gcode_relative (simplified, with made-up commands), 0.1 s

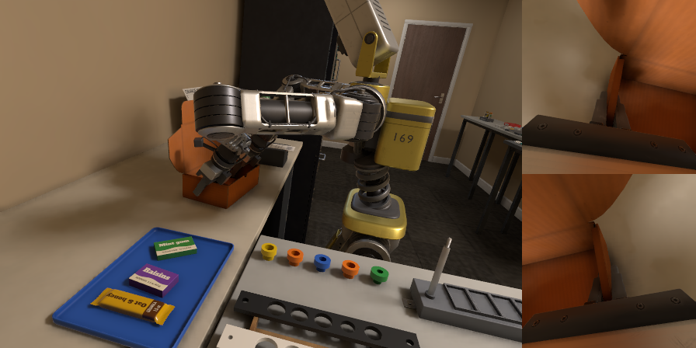R 450 -56 884, 52 -1 -85, -2 -100 0, 9. L 457 174 896, 55 0 -83, -2 -100 -1, 9. Base. Camera 7 909 1277, 31 -89 -34, -93 -36 9

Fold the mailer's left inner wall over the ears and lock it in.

T1 G91 G1 X0.0 Y0.0 Z0.0 A0.0 B0.0 C0.0 S0.0
T2 G91 G1 X0.0 Y0.2 Z-5.0 A-0.7 B-0.1 C-0.5 S8.5
